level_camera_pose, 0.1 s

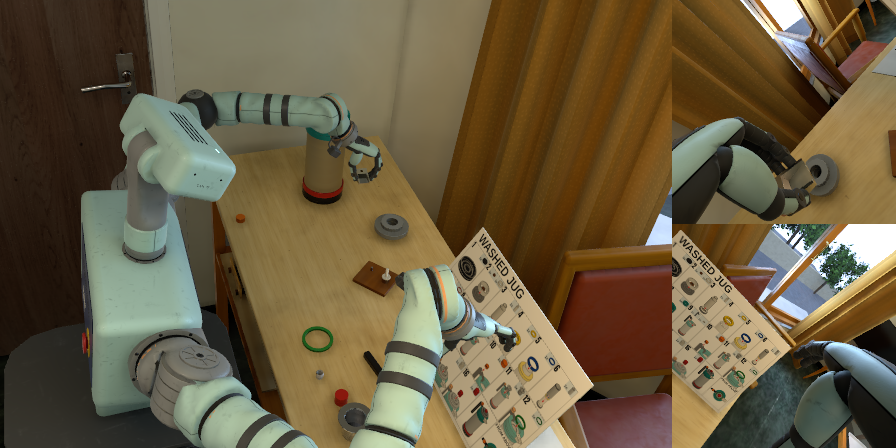R 268 894 714, 0 100 1, 95 0 31, 81, tips 13 -26 94, 18 105 94, 3 106 95. L 147 1074 1377, 2 100 -3, -97 1 -24, 23, tips 13 -19 104, 18 -54 105, 3 -55 105. Base. Camera 1290, 5 67 74, 100 -7 0
R567724428500600501595500531081t500500500i500500500m500500500 L537768594502600497403501476023t500500500i500500500m500500500 B500500500

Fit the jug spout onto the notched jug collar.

Rm500501501 L536763600503600497408502461008t502478493i499514495m500508497
